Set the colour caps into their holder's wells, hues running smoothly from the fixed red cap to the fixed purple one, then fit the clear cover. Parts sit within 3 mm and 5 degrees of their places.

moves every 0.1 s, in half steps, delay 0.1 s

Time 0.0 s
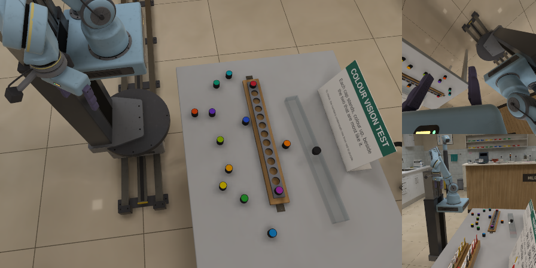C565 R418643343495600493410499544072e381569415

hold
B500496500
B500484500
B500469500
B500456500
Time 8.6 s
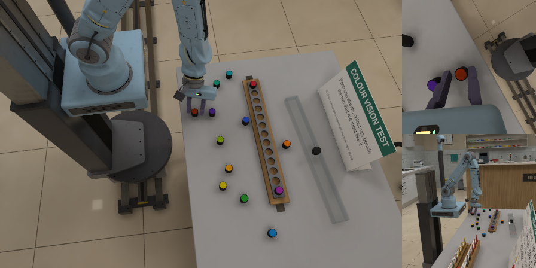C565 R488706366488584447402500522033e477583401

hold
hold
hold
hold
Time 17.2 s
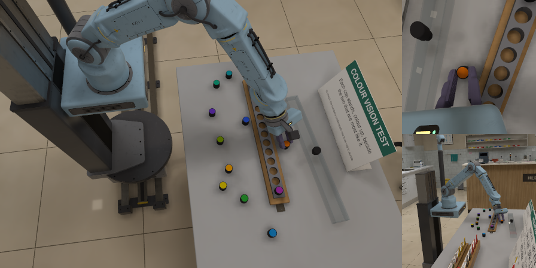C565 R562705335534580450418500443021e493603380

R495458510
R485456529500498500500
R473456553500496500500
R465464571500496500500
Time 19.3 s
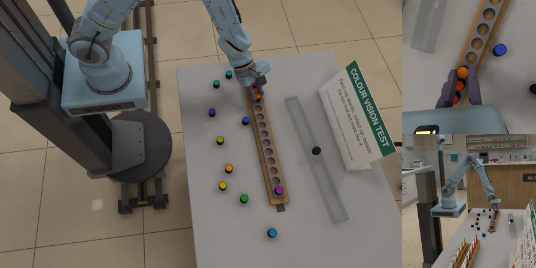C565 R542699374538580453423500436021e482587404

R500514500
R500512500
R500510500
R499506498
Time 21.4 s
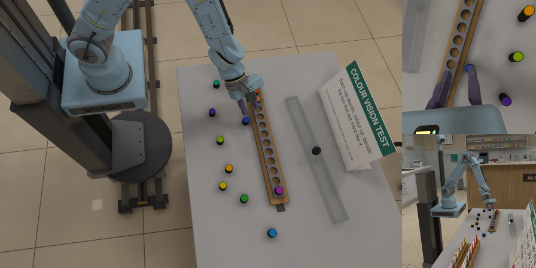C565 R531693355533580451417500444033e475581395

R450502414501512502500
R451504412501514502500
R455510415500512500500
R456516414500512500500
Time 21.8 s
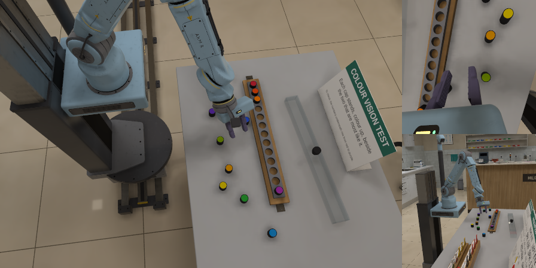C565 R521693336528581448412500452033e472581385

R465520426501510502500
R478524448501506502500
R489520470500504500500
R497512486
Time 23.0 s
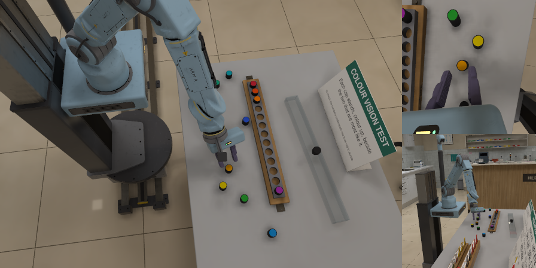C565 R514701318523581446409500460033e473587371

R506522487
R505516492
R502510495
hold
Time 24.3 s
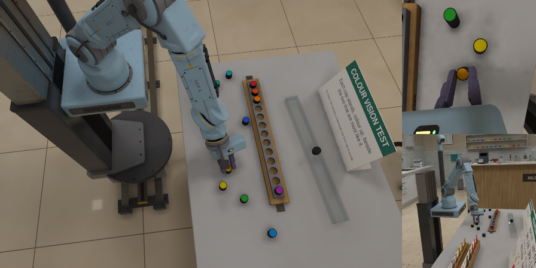C565 R515706315523581446409500460022e475591366

R500498500
R500486500
R501474502
R504460509500498500500
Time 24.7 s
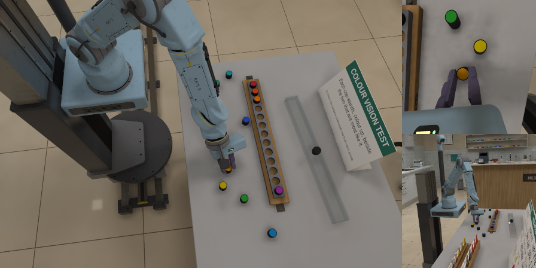C565 R515704315523581446409500460021e475590367

R512454521500494500500
R526454546500492500500
R536460567500490500500
R544470582500490500500
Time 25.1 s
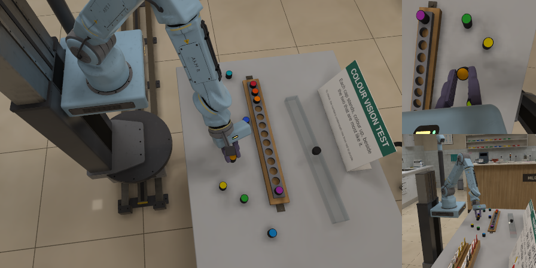C565 R519694322526581448411500455021e473584377

R547480585500488500500
R550490586500486500500
R547494585500488500500
R551498588500488500500
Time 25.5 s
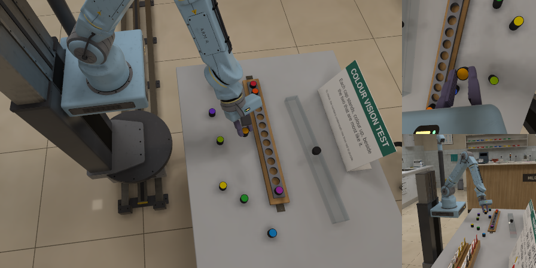C565 R529690341531581450415500447021e475582392

R551506588500486500500
R547514585500488500500
R543520578500490500500
R531528554500492500500
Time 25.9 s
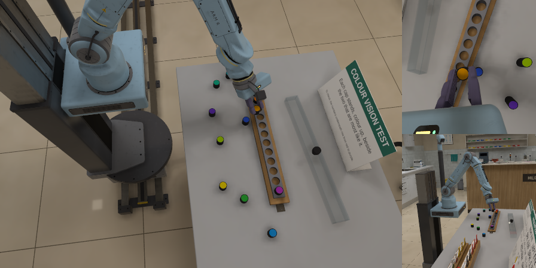C565 R540692360535581453420500439021e478583402

R518530530
R507522512502498499500
R501512504
R499506498
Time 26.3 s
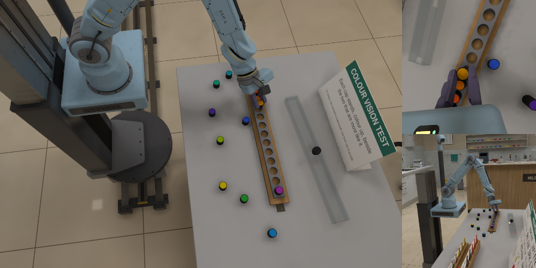C565 R543697366537581455422500437021e483587405

hold
hold
hold
R500510500
R500518500
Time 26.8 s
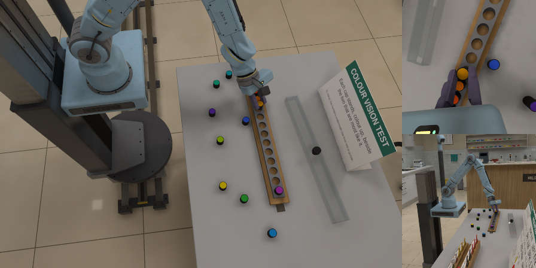C565 R543698366537581455422500437021e483587405

R500518500
R500514500
R500512500
R500512500
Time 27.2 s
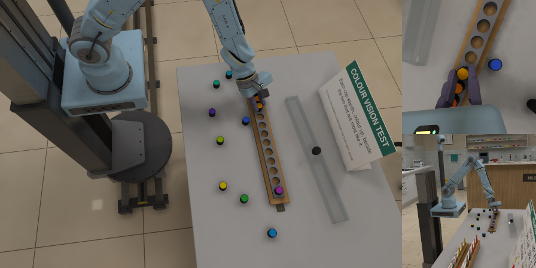C565 R543701366537581455422500437021e485589404

hold
R500502500
hold
hold
R500502500500500500511
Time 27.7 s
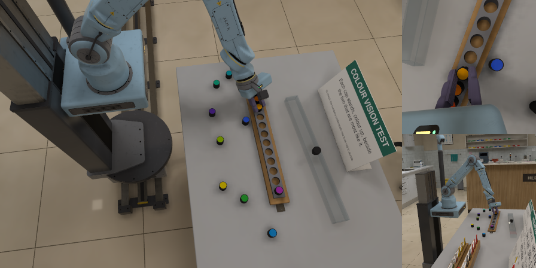C565 R543703366537581455422500437021e486590403

hold
hold
hold
R499492498
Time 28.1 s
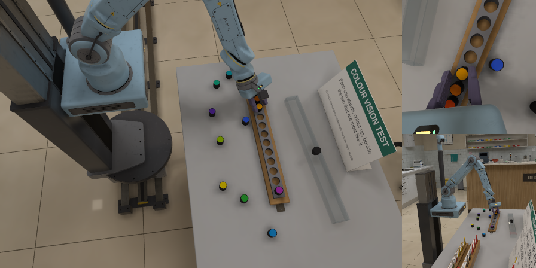C565 R543703366537581455422500437033e486590403

R499480498e489490517
R494468490500502500500e483482517
R483462472500504500500e475476503
R467466446500508500500e473476485
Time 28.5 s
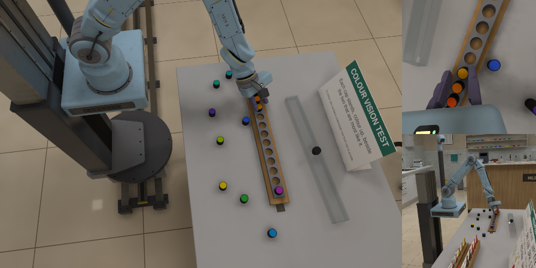C565 R542699365537581455422500437033e484588406

R452476426498512501500e475480469
R448484415500516500500e479486457
R443490408500516500500
R443494406500516500500
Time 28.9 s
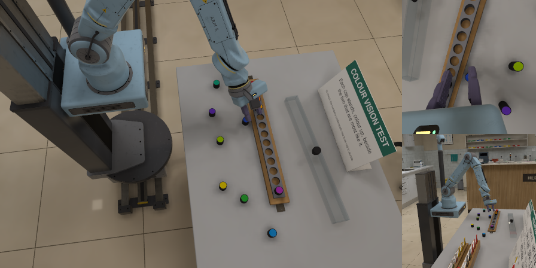C565 R533693350533581451417500444033e478584399

R443498408500518500500
R444504410498518501500
R444506410498516501500
R445510406500516500500
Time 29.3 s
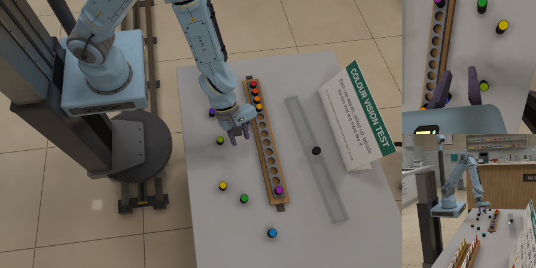C565 R521693330526581447410500455033e475583387

R448516409500516500500
R457522422500512500500
R472526442500508500500
R486522465500506500500
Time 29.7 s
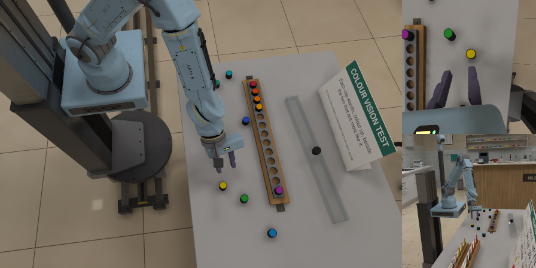C565 R510696310520581445406500466033e473586373

R496514484
R500506496
hold
hold
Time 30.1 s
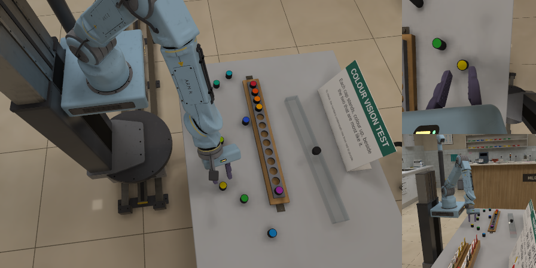C565 R508700305518581444405500468033e473588368

hold
R502512495
R506522489
R506526487
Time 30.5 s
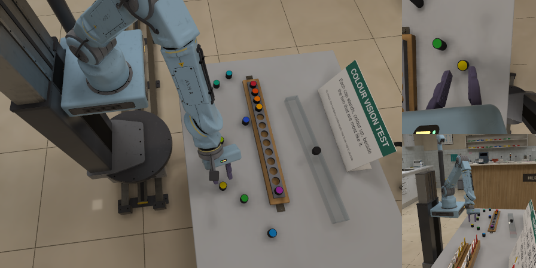C565 R509700305519581444405500468033e473589367

R505522490
R501514491
R502508495
hold
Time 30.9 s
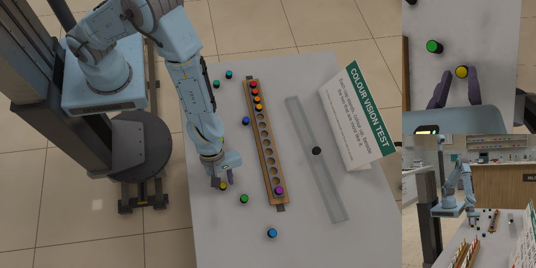C565 R510705302518581444405500468033e475593363

hold
R500500500
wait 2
R500500500500500500467
hold
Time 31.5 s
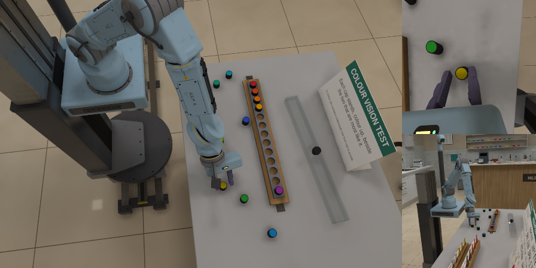C565 R510706302519581444405500468033e475593362

hold
hold
hold
hold
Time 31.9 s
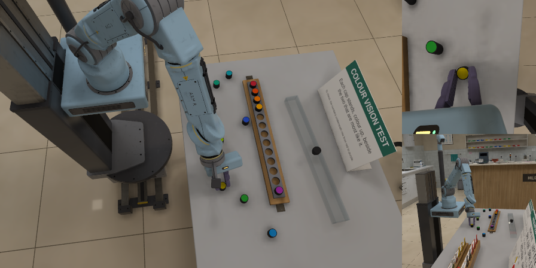C565 R510706302519581444405500468022e475593362

R500494500
R500480500
R505464507500498500500
R512450521500496500500
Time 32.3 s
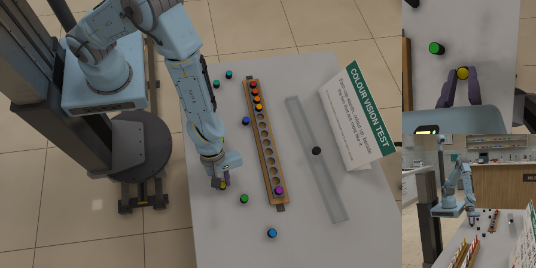C565 R510703302519581444405500468022e475592364

R525450542500492500500
R539458564500490500500
R549468578500488500500
R554478586498486501500
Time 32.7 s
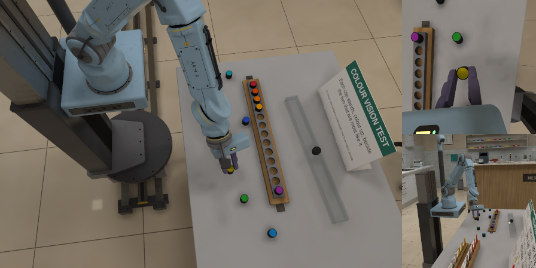C565 R517693313523581446408500462022e476586378

R556484590500486500500
R556492590500486500500e533512607
R555498588500486500500e531520604
R556504590500486500500
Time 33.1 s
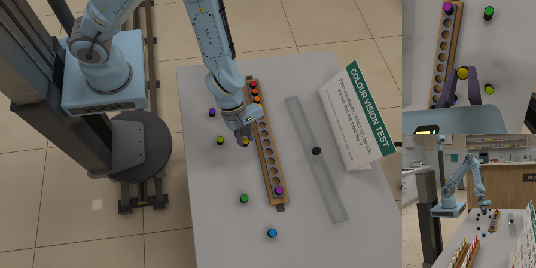C565 R527690330528581448412500453022e482586400

R557508592500486500500
R553516589500488500500
R548524580500488500500
R533532552498492501500
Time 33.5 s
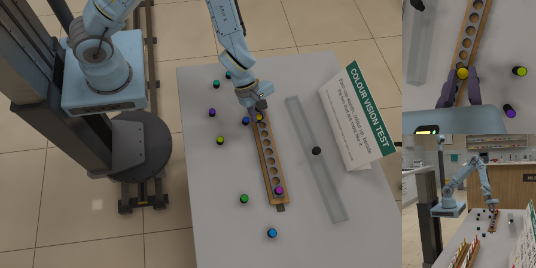C565 R540692353533581452418500443022e487593422

R518530525500496500500
R509522512
hold
R500502500
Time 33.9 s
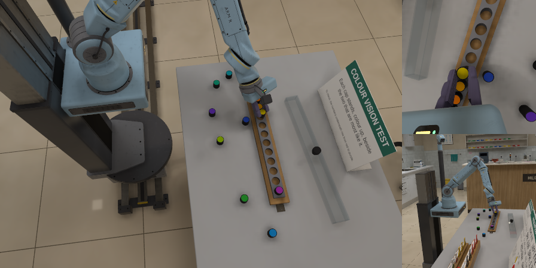C565 R544698358535581452419500441022e489595422

R500504500
hold
hold
hold
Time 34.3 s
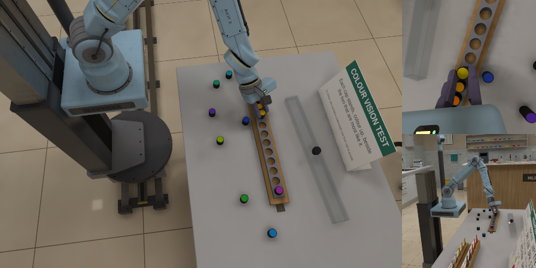C565 R544698358535581452419500441022e489595420

R498508501
R497516499
R499516496
R500512500
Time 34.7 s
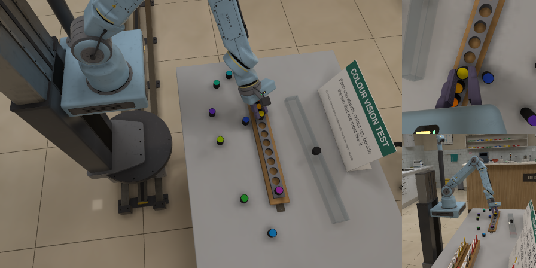C565 R543700358535581452419500441022e489593415

R500512500
R500514500
hold
hold
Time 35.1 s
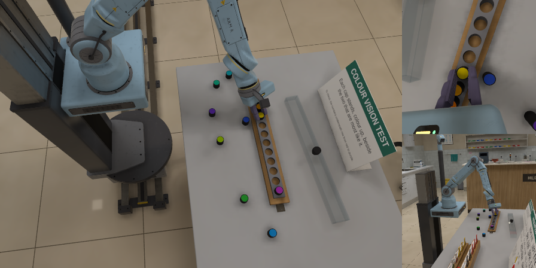C565 R543703358535581452419500441022e489594411

R500502500500500500511
hold
hold
hold
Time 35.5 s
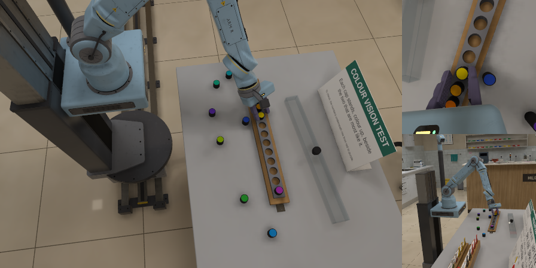C565 R543703358535581452419500441033e489594410

R500498500
R499486498
R497474497
R485470495500502500500
R469472491500504500500
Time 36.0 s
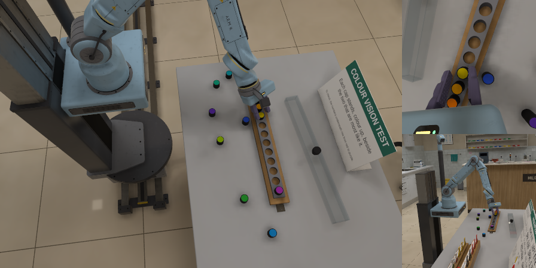C565 R543700358535581452419500441033e488593413

R443476479501508502500
R421484466501512502500
R411492463503514501500
R408500462502514499500
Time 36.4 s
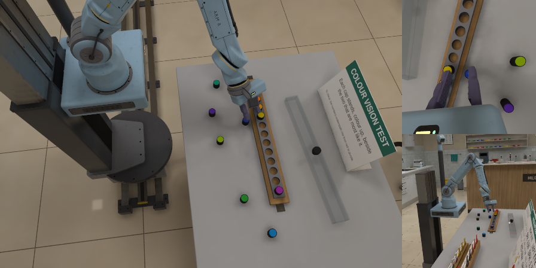C565 R532695354532581451416500446033e481585408

R413508463500512500500
R420514464501512502500
R439518470503510501500
R464520478
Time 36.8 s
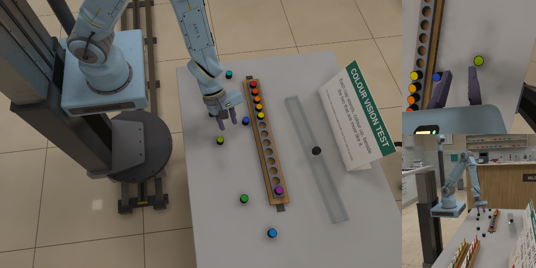C565 R512696345527582449411500454033e473580393

R484518485500502500500
R495512493
hold
hold
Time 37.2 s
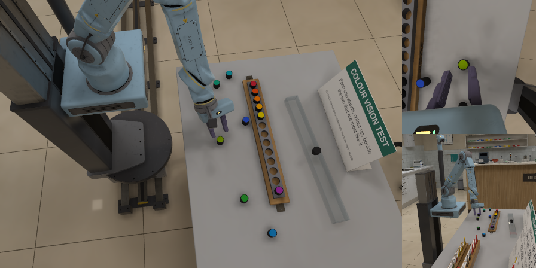C565 R508699342526582448410500456033e473581387

R500500500
hold
hold
R504512494
R506522487
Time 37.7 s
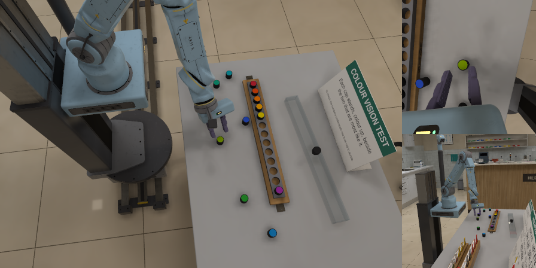C565 R508700342525582448410500456033e473581387

R506524487
R505520490
R505514492
R502508495
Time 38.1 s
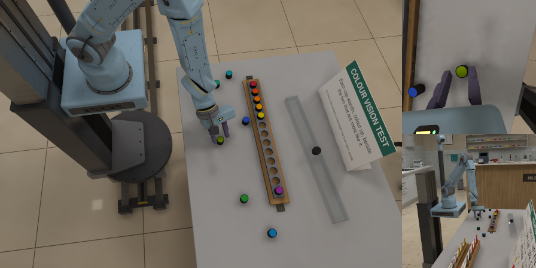C565 R509705339525582448410500456033e476585382

R499504498
hold
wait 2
R500500500500500500467
hold
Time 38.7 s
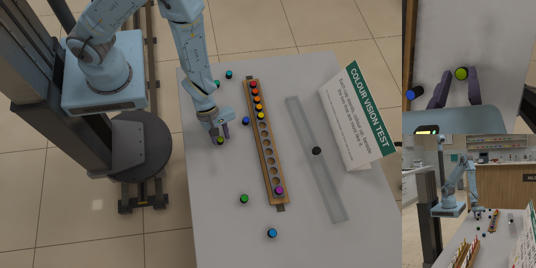C565 R509706338525582448410500456033e477586381

hold
hold
hold
hold
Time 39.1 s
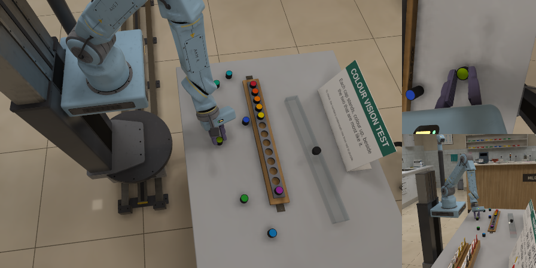C565 R509706338525582448410500456022e477586381

R500494500
R500480500
R505466502
R515458505501498502500
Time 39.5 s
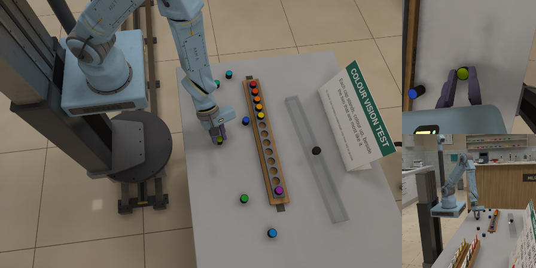C565 R509705338525582449410500456021e476584383

R532454511501496502500
R554460518500494500500e511496573
R569470523500492500500
R574482525500492500500
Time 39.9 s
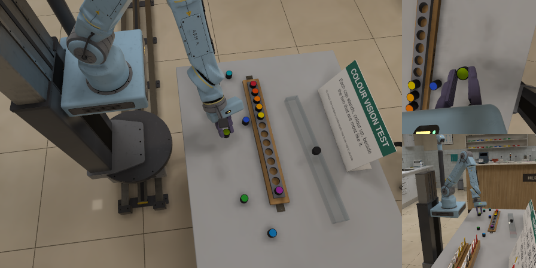C565 R516694341527582450411500454021e474581394

R576488525499492498500
R581498527497492499500
R589508530498492501500e564576606
R576518526498492501500e548566565
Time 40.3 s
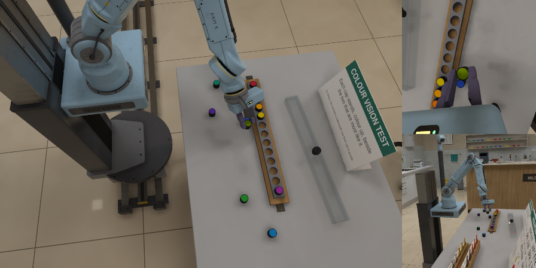C565 R533692346530582451414500448021e485589415

R545526513500496500500
R519524505
R508516503
R502508499
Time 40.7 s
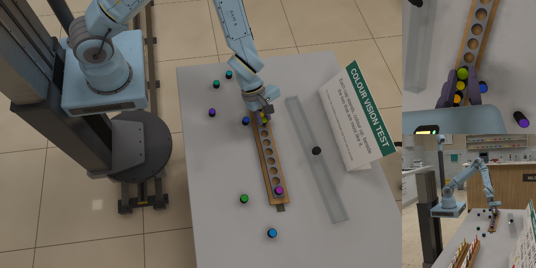C565 R544697351531582452416500445021e493600424

hold
hold
R498500501500498500500
hold
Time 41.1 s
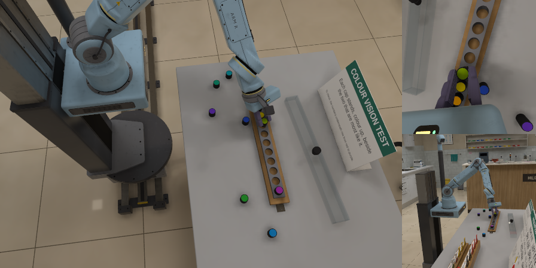C565 R544698350531582452416500445021e493600423

R500500500
hold
R500506500
R498514501
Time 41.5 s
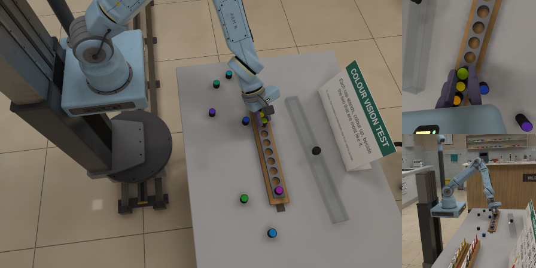C565 R544698351532582452417500445021e493600422

R499516503
R501514502
R500512500
R500514500
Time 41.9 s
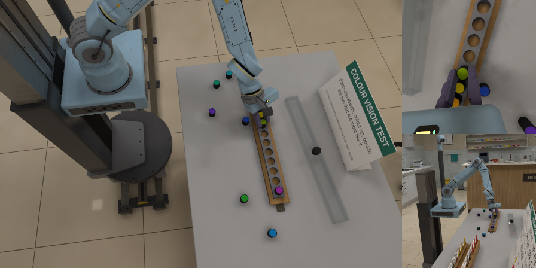C565 R544701351532582452417500445021e493600419

R500510500
hold
hold
R500502500500500500511
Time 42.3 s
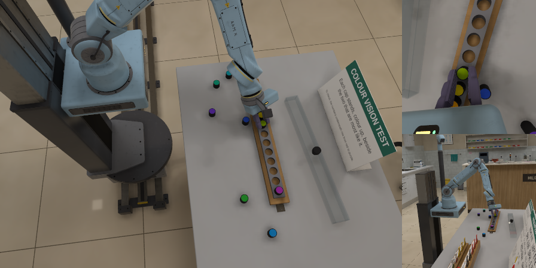C565 R544703351532582452417500445021e493599416

hold
hold
hold
R500496500
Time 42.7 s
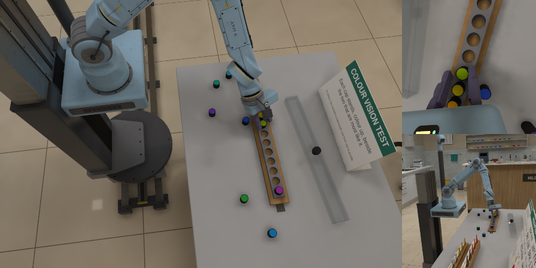C565 R544703351532582452417500445033e493599416

R498484501
R496472495500502500500
R489466476500504500500
R482466453500508500500
